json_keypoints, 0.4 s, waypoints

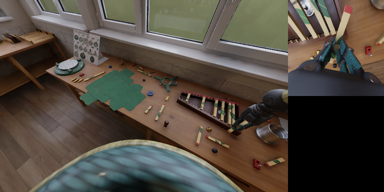R 513 -442 837, -2 -1 -100, -79 -61 2, 16. Base. Head 15 49. Camera 125 20 1393, 63 17 -76, 26 -97 0
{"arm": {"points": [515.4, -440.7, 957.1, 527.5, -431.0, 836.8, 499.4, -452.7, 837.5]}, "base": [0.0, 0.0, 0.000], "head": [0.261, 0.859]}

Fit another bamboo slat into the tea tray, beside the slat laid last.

{"arm": {"points": [616.1, -377.8, 955.2, 621.8, -364.3, 835.2, 608.3, -390.9, 835.3]}, "base": [0.1, 0.0, 0.000]}
